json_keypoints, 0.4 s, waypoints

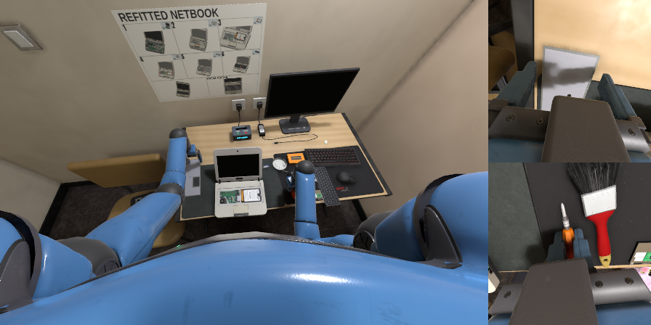R 393 -283 776, -1 1 -100, 17 -98 -1, 15. L 604 258 788, 0 0 -100, 5 -100 0, 94. Base. Head -5 60. Camera 96 -6 1614, 49 -4 -87, -8 -100 0
{"right": {"points": [394.1, -283.8, 896.0, 390.1, -265.6, 776.1, 396.3, -300.5, 775.9]}, "left": {"points": [603.9, 257.8, 907.5, 606.7, 200.7, 787.6, 601.0, 314.6, 787.5]}, "base": [0.0, 0.0, 0.000], "head": [-0.081, 1.051]}

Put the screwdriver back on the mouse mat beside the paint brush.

{"right": {"points": [393.9, -283.5, 886.9, 391.5, -273.1, 767.0, 395.0, -292.8, 766.9]}, "left": {"points": [603.9, 257.7, 907.3, 606.8, 200.6, 787.4, 601.2, 314.5, 787.3]}, "base": [0.0, 0.1, 0.000]}
